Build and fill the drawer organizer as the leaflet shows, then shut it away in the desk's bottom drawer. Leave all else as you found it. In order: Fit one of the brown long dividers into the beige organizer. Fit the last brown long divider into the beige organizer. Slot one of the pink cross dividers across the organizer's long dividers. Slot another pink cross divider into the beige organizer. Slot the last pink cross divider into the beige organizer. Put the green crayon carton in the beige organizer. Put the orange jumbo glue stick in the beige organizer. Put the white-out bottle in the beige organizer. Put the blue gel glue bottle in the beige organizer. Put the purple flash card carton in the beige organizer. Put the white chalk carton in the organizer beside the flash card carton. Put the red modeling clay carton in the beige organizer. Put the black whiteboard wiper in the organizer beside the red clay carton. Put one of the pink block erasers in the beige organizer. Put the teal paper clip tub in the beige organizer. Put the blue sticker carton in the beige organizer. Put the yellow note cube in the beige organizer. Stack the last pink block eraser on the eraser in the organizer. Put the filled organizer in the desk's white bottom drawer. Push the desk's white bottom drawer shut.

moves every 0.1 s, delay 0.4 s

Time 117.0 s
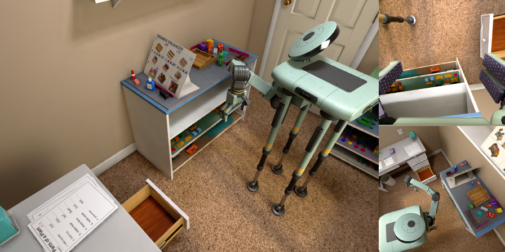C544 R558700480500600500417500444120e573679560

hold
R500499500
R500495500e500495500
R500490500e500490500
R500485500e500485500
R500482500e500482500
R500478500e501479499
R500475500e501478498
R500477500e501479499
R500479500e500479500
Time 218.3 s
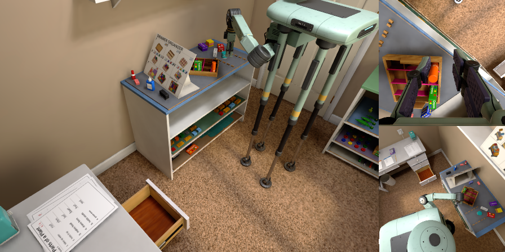C544 R562686619500600500493500400037e591650537

B522542563
B522542564
B523544567
B523545568
B524545568
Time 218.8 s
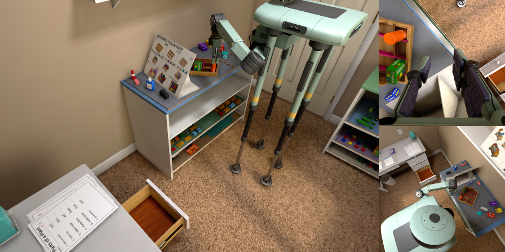C544 R536686595500600500511500401037e578650517

B523544567
B522543565
B522541562
B522540561
B520537556
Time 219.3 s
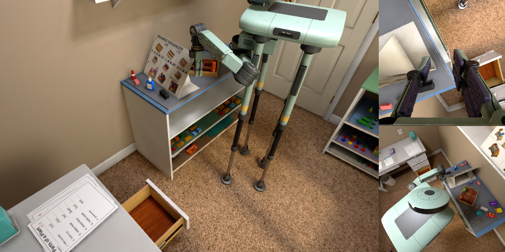C544 R506686549500600500538500408037e568650489

B518534552
B516529545
B514524538
B511519530
B508515523
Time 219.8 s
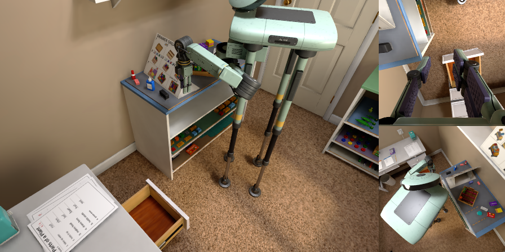C544 R492686509500600500557500418037e566650463

B505510515
B503505507
hold
hold
hold
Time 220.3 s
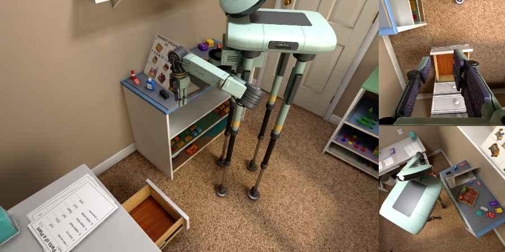C544 R488686489500600500565500424037e567650451

hold
R494501506500502500504e496488502
R486503514499504501500e489477504
R474505526499507501500e470475500
R463507536499509502500e448484495
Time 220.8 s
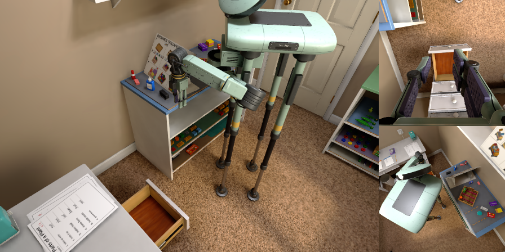C544 R488686488500600500566500424037e566650451

R456508543499511503500e432492494
R454509546499512503500
R455508546499513503500
R457509547499513504500
R458509549499512504500e432500517
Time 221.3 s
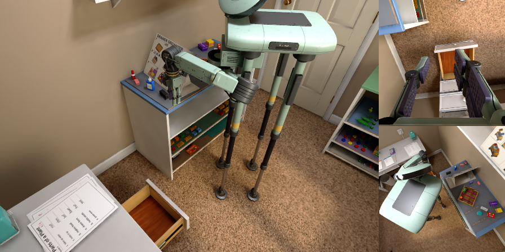C544 R476688501498600498557500418041e546641450

R459509552499512504500
R461508554500513504500e432513525
R465508553500513504500e437517528
R466509555500513504500
R467509557500512504500
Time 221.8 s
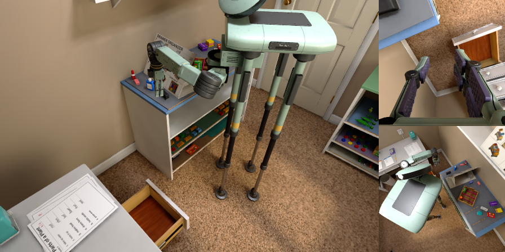C544 R450694529493600497534499406041e508638458

R468509557500512504500
R468509557500513504500
R468509557500513504500
R468509558501513504500
R468509557501512504500
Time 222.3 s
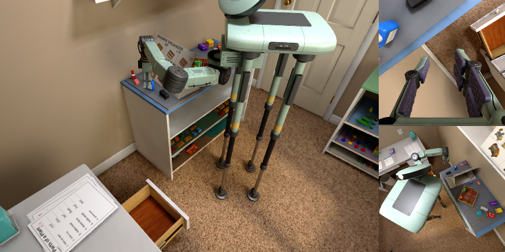C544 R434698556487599498514500401041e478642478

R468509556501512504500
R468509557501513504500
R468509557501513504500
R470509554501512503500
R474508547501510503500
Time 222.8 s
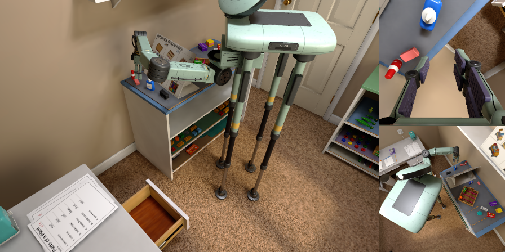C544 R418702586482598501491499400041e461646504

R481505533502507503500
R488503521501505503500
R494502509
R498501503
R499500500501500500500
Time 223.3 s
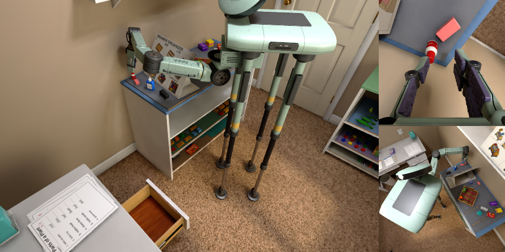C544 R402707615478597507469500405041e454651529

R499500500
hold
R500502499
R502509498
R503517498
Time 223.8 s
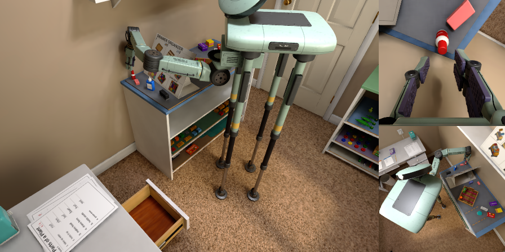C544 R401707618477597508467500406041e453652531

R503520499
R501518499
R500513499
R500509500
hold
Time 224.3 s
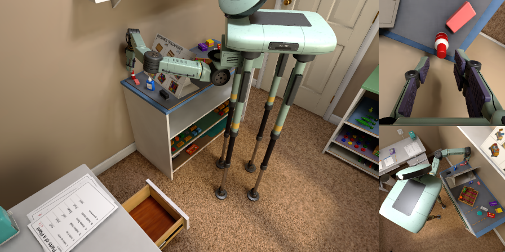C544 R402712617477597508467500406041e453654529

hold
R500500500500500500467
hold
hold
hold
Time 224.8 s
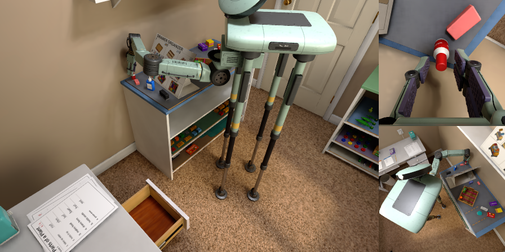C544 R402717617477597508467500406041e452656529

hold
hold
hold
hold
hold
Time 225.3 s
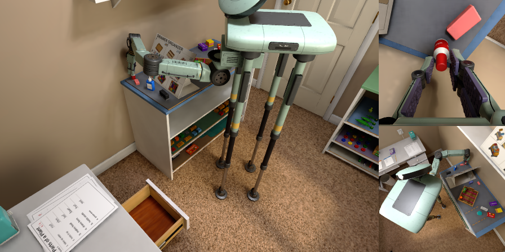C544 R402717617477597508467500406018e452656529

hold
hold
hold
hold
hold
